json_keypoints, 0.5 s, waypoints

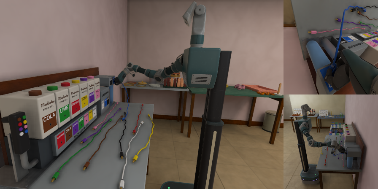R 701 -507 1043, 90 -22 -38, -10 75 -65, 3, tips 22 34 105, 18 59 107, 7 45 63, -10 43 55, -22 42 50. Base. Camera 261 977 1290, 11 -97 -23, -99 -12 3
{"arm": {"points": [592.8, -481.2, 1089.1, 701.7, -515.9, 1050.8, 699.5, -498.5, 1035.6], "thumb": [21.7, 34.2, 105.2], "index": [18.2, 59.5, 107.2], "middle": [6.7, 45.2, 62.6], "ring": [-10.2, 43.0, 55.3], "little": [-21.8, 41.9, 50.3]}, "base": [0.0, 0.0, 0.000]}

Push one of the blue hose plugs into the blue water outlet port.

{"arm": {"points": [594.1, -490.9, 1079.7, 710.4, -512.3, 1056.8, 708.8, -497.5, 1043.5], "thumb": [17.6, 49.1, 96.4], "index": [22.2, 41.4, 95.2], "ring": [-10.7, 43.5, 55.5], "little": [-22.1, 41.9, 50.1]}, "base": [-0.1, 0.0, -0.002]}
